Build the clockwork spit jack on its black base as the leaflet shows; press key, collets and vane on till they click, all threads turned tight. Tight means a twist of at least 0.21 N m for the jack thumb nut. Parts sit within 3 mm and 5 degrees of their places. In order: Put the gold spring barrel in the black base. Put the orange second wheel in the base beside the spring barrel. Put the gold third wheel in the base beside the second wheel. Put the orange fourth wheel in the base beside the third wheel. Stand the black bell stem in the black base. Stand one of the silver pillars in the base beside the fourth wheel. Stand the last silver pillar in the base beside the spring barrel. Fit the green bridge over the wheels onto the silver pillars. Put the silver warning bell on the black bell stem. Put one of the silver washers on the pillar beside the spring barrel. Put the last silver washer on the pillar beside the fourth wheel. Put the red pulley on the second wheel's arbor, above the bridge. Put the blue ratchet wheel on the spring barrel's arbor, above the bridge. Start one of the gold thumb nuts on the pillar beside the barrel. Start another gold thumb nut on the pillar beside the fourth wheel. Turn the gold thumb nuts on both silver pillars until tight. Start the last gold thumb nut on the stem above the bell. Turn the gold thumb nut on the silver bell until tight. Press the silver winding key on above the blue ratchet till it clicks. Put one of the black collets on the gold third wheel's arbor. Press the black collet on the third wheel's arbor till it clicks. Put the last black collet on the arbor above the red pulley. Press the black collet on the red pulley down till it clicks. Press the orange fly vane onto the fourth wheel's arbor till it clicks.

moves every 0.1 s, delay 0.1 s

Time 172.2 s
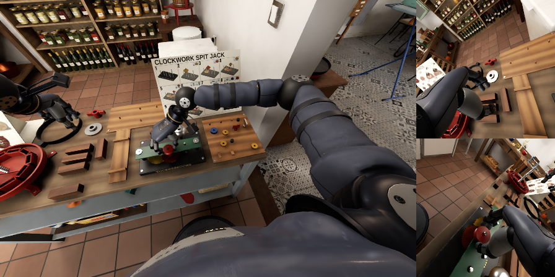C555 R464622323498600497408497462037t515520625i524571626m507572625r490543556l478542551e565565331 L392590330500600500554501416037t515479624i523427625m506427625r490459566l479461559e367552238

Rt500496500i500506500m500505500r500498504l501498502
Rr500499503l500499503
Rr500498507l501498506
R500498500m500501500l500499503
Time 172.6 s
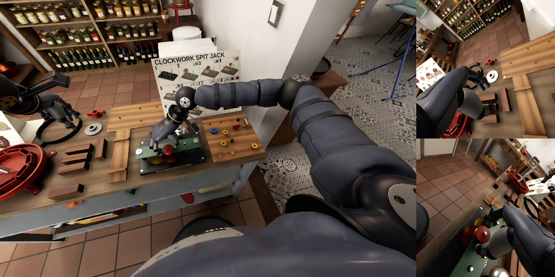C555 R465622323498600497408497462046t515516625i524577626m507577625r490542559l478541553e565565331 L392590330500600500554500416037t515479624i523427625m506427625r490459566l479461559e367552238

R500487500r500500504l501498503
R502475501t500502500i499499500m500499500r500500504l500499503e503485502
R512472509500499500500t500507499i499496499m500497499r500500502e511483501
R523478519500498500500t500501500i500499500m500499500r500499502l500500502e521490498
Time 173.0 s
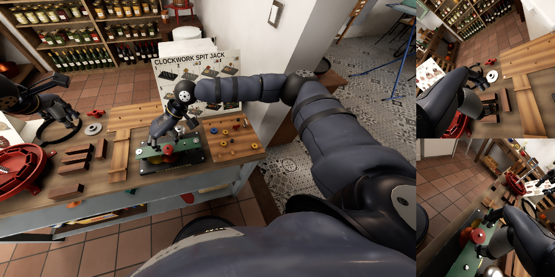C555 R465615324498600497408497461046t515516625i524577626m507577625r490541565l478539558e566562332 L392590330500600500554500416037t515479624i523427625m506427625r490459566l479461559e367552238

R533492527500497500500t499500500i500499500m500499500e526498496
R539505531500496500500t500498500
R541512533500495500500
R540512533501495501500
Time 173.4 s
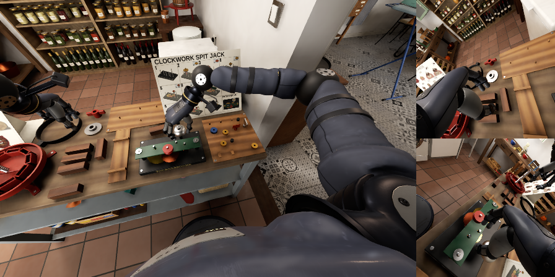C555 R480612335498600497410497457043t515518624i524576626m507576625r490540566l478539559e576560330 L392590330500600500554500416037t515479624i523427625m506427625r490459566l479461559e366552238

R540512532501496500500
R540512532501496500500e518503493
R540512532500496500500e514502494
R539513532500496500500e510505495
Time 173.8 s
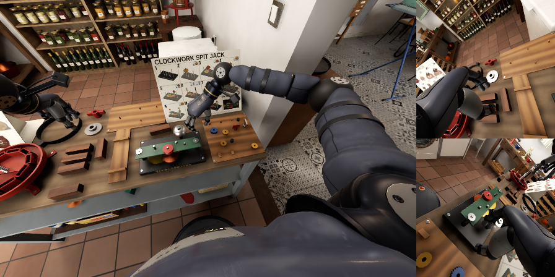C555 R498618349497600498413497451043t515518624i524576626m507576625r490540566l478539559e585564326 L392590330500600500554501416037t515479624i523427625m506427625r490459566l479461559e367552238

R534521528500496500500e506507496
R527529522501497500500
R516529513501498500500
R506525505
